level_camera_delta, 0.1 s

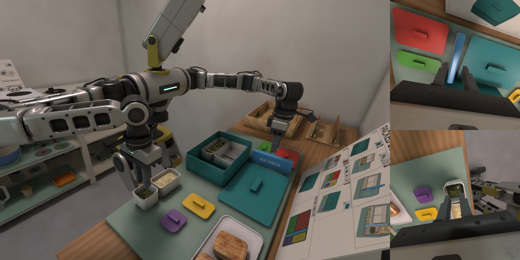R -130 354 388, 0 100 0, -80 0 60, 20. L 314 341 577, 0 100 0, -55 0 -83, 34. Base. Camera 449, 2 44 90, 100 -4 0

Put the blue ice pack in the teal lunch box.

R500500500500500500500 L500517500 B500500500
